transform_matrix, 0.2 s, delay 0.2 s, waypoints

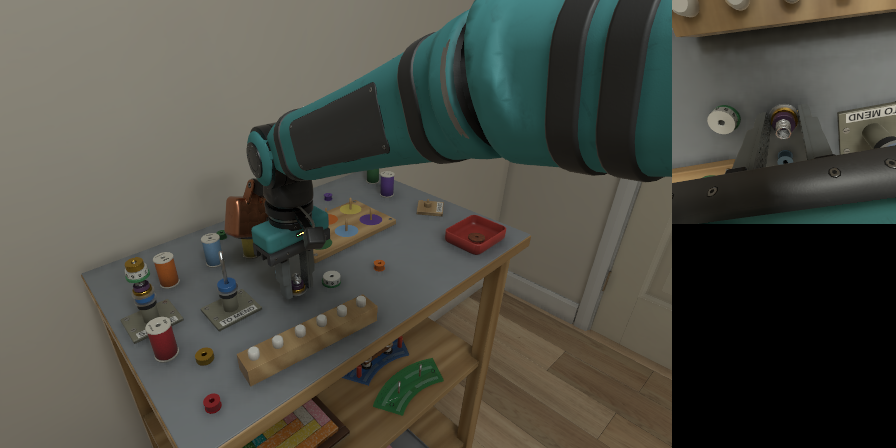R 651 -96 28, 0 0 -100, 0 100 0, 31. Camera 182 214 456, 66 -56 -50, -66 -75 -3
matrix: -1.000 0.002 -0.002 0.651 0.002 1.000 0.000 -0.096 0.002 0.000 -1.000 0.028; gripper: 0.031

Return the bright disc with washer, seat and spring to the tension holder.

matrix: -1.000 -0.004 0.000 0.656 -0.004 1.000 0.002 -0.086 0.000 0.002 -1.000 0.125; gripper: 0.025
